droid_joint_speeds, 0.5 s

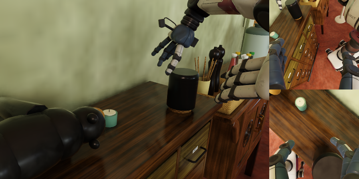R joints 136 -16 -80 104 74 -82 3, 462 -483 186, 46 2 -89, 3 -100 0, 85, tips 0 -57 147, 23 99 132, 0 46 150, -23 99 133. L joints 142 33 58 93 -1 -69 0, 417 20 260, -27 -73 -63, -83 51 -23, 126, tips 0 76 145, 23 -74 147, 0 -74 147, -23 -74 147. Torso joints 328. Camera 693 370 420, -14 -93 -35, -99 13 4

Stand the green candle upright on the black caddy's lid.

[0.48, 0.16, 0.62, -0.05, -0.46, 0.54, 0.28, 0.13, 0.000, 0.007, -0.001, 0.000, 0.000, 0.000, 0.000, -0.006, -0.001, 0.000, -0.003, 0.002, -0.01, 0.00, 0.00, -0.01, 0.00, -0.01, 0.00, 0.00, 0.000, 0.000, 0.000, 0.000, 0.000, 0.000, 0.000, 0.000, 0.000, 0.000, 0.000, 0.000, 0.000]
